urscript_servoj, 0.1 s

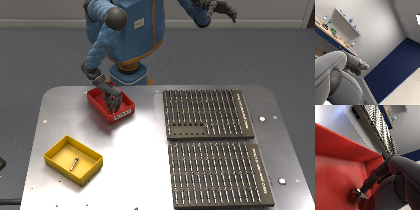R joints 124 20 141 135 131 76 -25, 347 -444 26, 30 -30 -91, 85 51 11, 1, tips 16 33 124, 24 57 125, 6 44 67, -13 42 59. L joints 40 20 -31 139 -6 -74 118, 516 92 362, 66 -75 -2, -75 -65 -12, 96, tips 17 13 122, 29 -106 124, 6 -107 125, -18 -107 121. Torso joints 397. Camera 1407 -1407 1411, -46 56 -69, 75 67 4
servoj([2.1620, 0.3554, 2.4556, 2.3553, 2.2876, 1.3294, -0.4323]) # right
rq_move(251) # right
set_thumb([0.016, 0.033, 0.124]) # right
set_index([0.024, 0.057, 0.125]) # right
set_middle([0.006, 0.044, 0.067]) # right
set_ring([-0.013, 0.042, 0.059]) # right
servoj([0.6932, 0.3508, -0.5361, 2.4205, -0.0994, -1.2854, 2.0516]) # left
rq_move(0) # left
set_thumb([0.017, 0.013, 0.122]) # left
set_index([0.029, -0.106, 0.124]) # left
set_middle([0.006, -0.107, 0.125]) # left
set_ring([-0.018, -0.107, 0.121]) # left
set_torso([0.397])

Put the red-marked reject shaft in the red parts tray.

servoj([2.1467, 0.3628, 2.4654, 2.3498, 2.2947, 1.3349, -0.4408]) # right
rq_move(255) # right
set_thumb([0.018, 0.039, 0.122]) # right
set_index([0.023, 0.051, 0.123]) # right
